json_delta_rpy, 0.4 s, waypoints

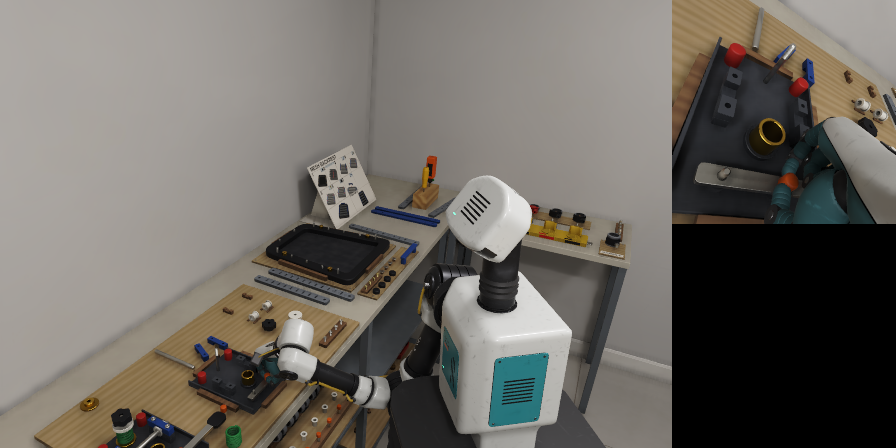R 436 -333 831, 1 -1 -100, 57 -82 1, 2, tips 20 35 104, 18 58 107, 6 46 62, -10 44 56, -22 42 51. Base. Camera 397 739 1773, -11 -90 -42, -99 11 2

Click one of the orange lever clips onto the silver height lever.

{"arm": {"position": {"x": 0.2, "y": -0.4, "z": 4.7}, "rotation": {"roll": 0.3, "pitch": 0.9, "yaw": -0.1}, "grip": 0.00, "thumb": {"thumb_x": 1.7, "thumb_y": 22.7, "thumb_z": -12.4}, "index": {"index_x": 5.7, "index_y": -23.6, "index_z": -16.4}, "middle": {"middle_x": 0.0, "middle_y": 0.0, "middle_z": -0.8}, "ring": {"ring_x": -0.1, "ring_y": 0.1, "ring_z": -0.1}, "little": {"little_x": 0.9, "little_y": 0.4, "little_z": -0.3}}, "base": {"forward": 0.1, "left": 0.0, "turn_left": 0.0}}
